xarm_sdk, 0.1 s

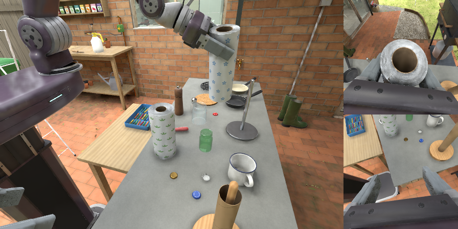R 322 -160 291, 17 66 -73, 98 -19 5, 94. L 585 292 448, 86 16 -48, 4 -97 -25, 71. Base. Camera 596 -206 547, -29 78 -55, 95 32 -5
right.set_servo_cartesian([322.0, -159.6, 290.6, 175.8, -42.8, 82.2])
right.set_gripper_position(850)
left.set_servo_cartesian([584.8, 291.9, 447.5, -152.9, -57.3, -20.7])
left.set_gripper_position(646)
base.move(0.0, 0.0, 0.0)

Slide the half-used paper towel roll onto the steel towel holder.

right.set_servo_cartesian([321.9, -159.9, 290.6, 175.8, -42.8, 82.1])
left.set_servo_cartesian([602.3, 321.3, 454.6, -157.9, -58.6, -7.0])
left.set_gripper_position(625)
